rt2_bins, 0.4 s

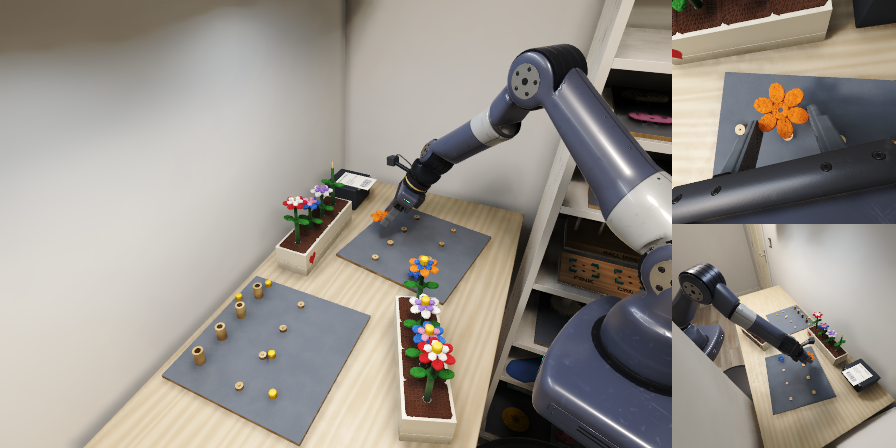R 688 -95 97, 43 25 -87, 51 -86 1, 54. Base. Camera 86 654 733, 60 -56 -57, -68 -73 -1

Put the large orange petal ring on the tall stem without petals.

0 177 143 188 129 126 70 152 128 128 128
